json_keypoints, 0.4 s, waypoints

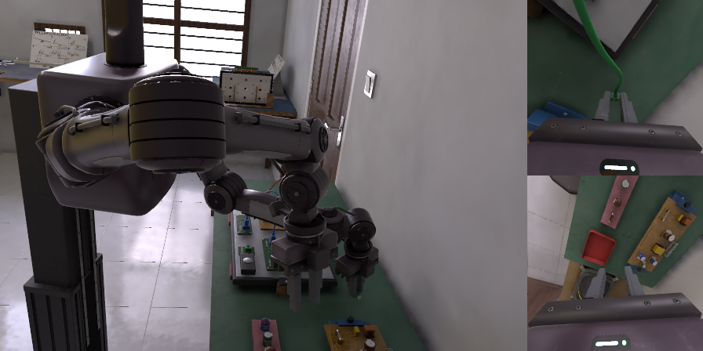R 450 -199 268, 13 -10 -99, 75 67 3, 33. L 602 148 51, 14 12 -98, 71 68 18, 16. Base. Camera 405 -834 768, -7 92 -40, 99 11 9
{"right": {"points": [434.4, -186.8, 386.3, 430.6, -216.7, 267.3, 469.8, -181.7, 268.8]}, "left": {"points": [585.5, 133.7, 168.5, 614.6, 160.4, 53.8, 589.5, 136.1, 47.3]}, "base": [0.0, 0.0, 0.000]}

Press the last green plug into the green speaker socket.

{"right": {"points": [434.5, -187.3, 396.1, 430.7, -217.3, 277.0, 469.9, -182.3, 278.5]}, "left": {"points": [585.4, 133.4, 167.5, 609.3, 154.7, 51.4, 594.8, 140.7, 47.7]}}
